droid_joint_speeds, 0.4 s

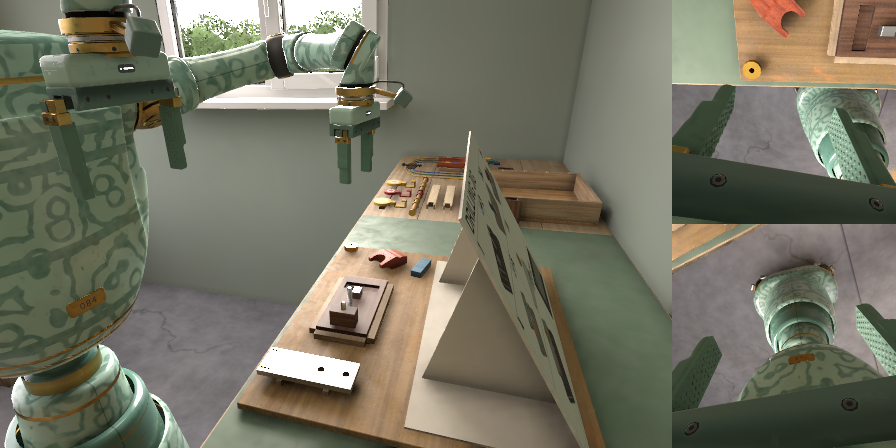R joints 134 15 -97 109 154 -99 120, 347 -6 301, 0 0 -100, 0 -100 0, 110. L joints 131 72 -118 109 137 -110 70, 427 389 207, -1 0 -100, -2 -100 0, 76. Torso joints 323. Base. Camera 760 -292 417, -45 81 -39, 88 47 -3

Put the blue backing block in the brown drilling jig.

[0.00, 0.00, 0.00, 0.00, 0.00, 0.00, 0.00, 0.00, -0.56, -0.42, 0.10, -0.81, -0.26, 0.46, -0.65, 0.31, 0.000, 0.000, 0.000, 0.000]
